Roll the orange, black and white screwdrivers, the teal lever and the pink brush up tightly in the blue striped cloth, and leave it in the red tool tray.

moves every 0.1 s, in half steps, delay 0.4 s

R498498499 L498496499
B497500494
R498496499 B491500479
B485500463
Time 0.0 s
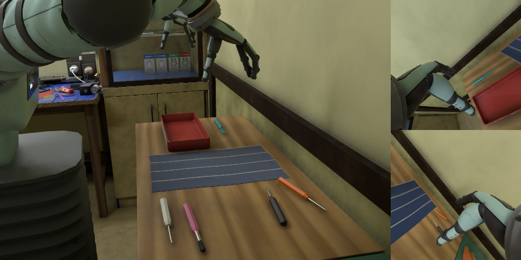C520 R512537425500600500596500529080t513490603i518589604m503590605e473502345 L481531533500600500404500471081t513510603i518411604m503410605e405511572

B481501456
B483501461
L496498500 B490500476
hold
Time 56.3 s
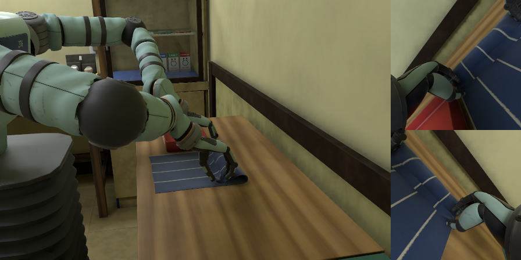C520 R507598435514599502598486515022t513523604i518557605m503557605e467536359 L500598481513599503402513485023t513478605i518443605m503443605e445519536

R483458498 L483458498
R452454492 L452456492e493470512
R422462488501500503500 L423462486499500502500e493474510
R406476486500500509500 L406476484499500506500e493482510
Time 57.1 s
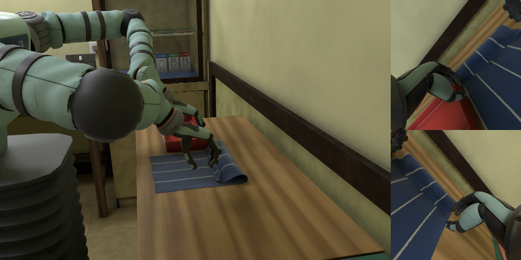C520 R495588433512599503598487515025t513521604i518558605m503558605e466532355 L487588479512599502402512485025t513479605i518442605m503442605e443513539

R462526495500500504500 L463524494
R481512497 L481512497501500503500
R494500499
L498498499
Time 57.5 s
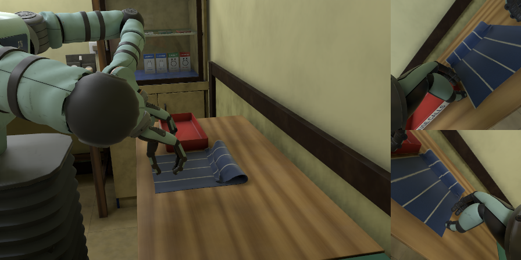C520 R475591430501600500599499515025t513521604i518558605m503558605e465533354 L468591476502600500401502485025t513479605i518442605m503442605e443513539

hold
hold
hold
R500498500
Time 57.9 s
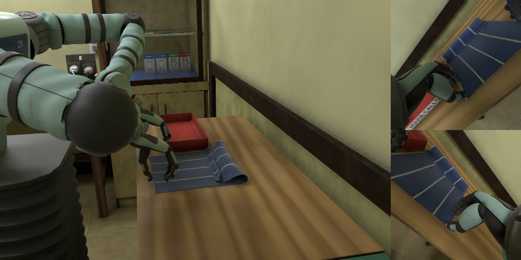C520 R472594429500600500599500515025t513521604i518558605m503558605e465536354 L465594476501600500401501484025t513479605i518442605m503442605e444516538

hold
L500498500
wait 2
R500510500 L494510499
R503524499499500497500 L490522497501500498500
R502526501 L492524498
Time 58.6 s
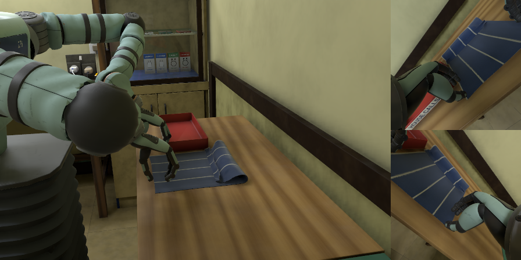C520 R472594429500600500599500515025t513521604i518558605m503558605e465536354 L465594476501600500401501484025t513479605i518442605m503442605e444516538

R499520502501500498500 L496520500
R497510501 L497510501
Re502498501 L497502501
hold
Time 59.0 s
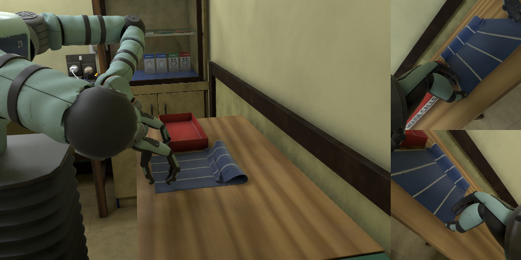C520 R473597429501600500599499515025t513521604i518558605m503558605e464538354 L464597475501600500401501484025t513479605i518442605m503442605e444519538

hold
R502502501t500502500i500498500m500498500 L502502501t500497500i500503500m500503500
R504502500t500504500i500495500m500496500 L504502502t500494500i500505500m500505500
R504502500m500496500 L505502503
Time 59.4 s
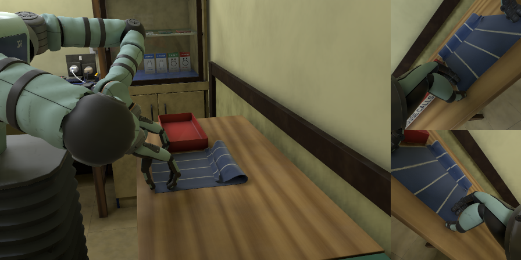C520 R473599430502600500599498515024t512521604i518558605m503558605e464539354 L464599475501600500401501485025t512479604i518442605m503442605e444521537

R506504501t500505500i500495500m500496500 L506504501i500505500m500505500
R506504501t500506500i500495500m500496500 L508504502t500493499i500505500m500505500
R507504499i500495500m500496500 L507504504i500505500m500505500
R507504499t501507499i500495500m500496500 L507504504t501493500i500505500m500505500
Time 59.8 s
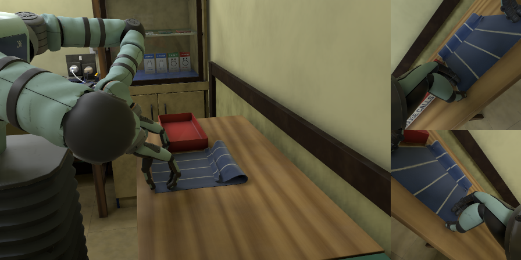C520 R473599430501600500599499515023t512520605i518556605m503557605e464539354 L464599475501600500401501484023t512479605i518444605m503444605e444521538

R506504501t501508499i500495500m500496500 L505504503i500505500m500505500
R504504500i500495500m500496500 L504504502t501493500i500505500m500505500
Rt500507500i500494500m500495501 L504504502t500490499i500506500m500505500
Rt500506499i500494499m500495500 Lt501489499i500506499m500505500
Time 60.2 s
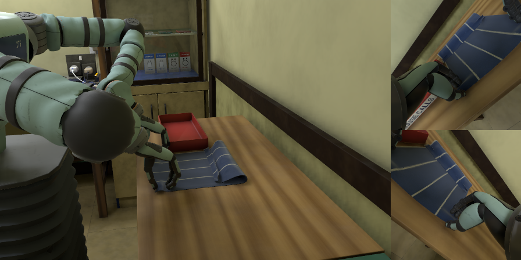C520 R474599430501600500599499515016t512522605i518550605m503552605e464539354 L466599476501600500401501485013t512475605i518450605m503450605e444521538

R500504500t500506500i500493499m500495500 Lt501488499i500506499m500505500
Rt500507499m500495500 Lt501489499m500505500
Rt500508499m500495500 Lt501489498i500502499m500501499
R500500500499500502500t500509499 L502500501500500500500t501487496i499505498m500503498
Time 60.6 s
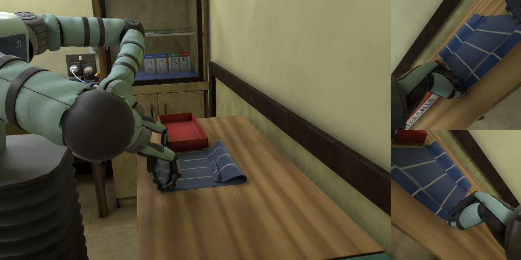C520 R475599430501600501599498515006t513527605i518545606m503547605e464538354 L466599476501600500401501485006t512474606i518456606m503456605e444520538

R503494499t500510499 L502494501499500502500t502480494i499509496m501506497
R504488500499500502500t501510497i499495498m500497499 L504488502t502477492i498511495m501507497
R502484501t502516495i499492497m501495498 L502484501
R497486501t502520492i498489495m501493496 L498486499500500500500
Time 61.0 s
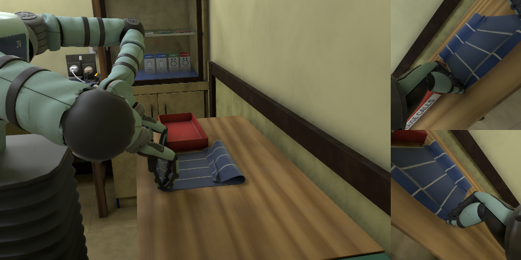C520 R475599430501600501599499515000t512528606i518540605m503541606e464538354 L466599476501600500401501485000t512469607i518459605m503460606e444520538

Li497504498
Rt502519493
hold
Li499507497
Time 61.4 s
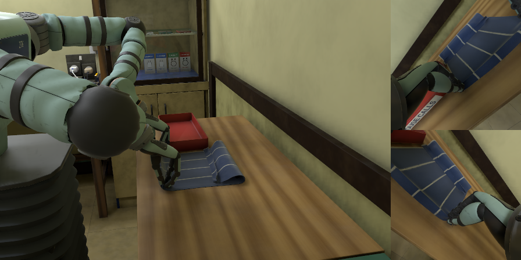C520 R477598430499600500599501515000t512530606i518540605m503540606e465537354 L468598476500600500401500485000t512465606i519465603m504460606e444519539

hold
R506488501 L506490501
R519476503 L520476504i498505497
R532464504 L533464506e497468501
